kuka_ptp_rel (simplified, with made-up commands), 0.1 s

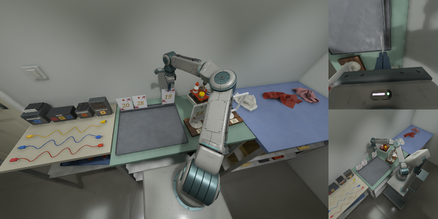R joints 37 60 74 75 -57 84 121, 661 -15 199, 0 0 -100, 100 1 0, 0. Torso joints 555. Base. Camera 2 137 715, 66 -12 -74, -17 -98 0

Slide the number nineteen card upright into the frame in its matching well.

PTP_REL {A1 1.48, A2 -1.16, A3 0.62, A4 1.30, A5 0.50, A6 0.37, A7 -0.18}
